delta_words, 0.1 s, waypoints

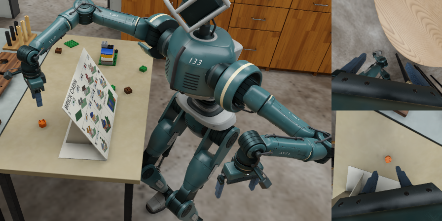R -441 892 1066, 1 100 0, -57 0 82, 50. L 303 851 644, 1 100 0, -95 1 -30, 110. Base. Camera 1802, 6 64 76, 100 -10 0

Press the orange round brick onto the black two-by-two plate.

R down 76 tipaway 0 L right 0 B500500500
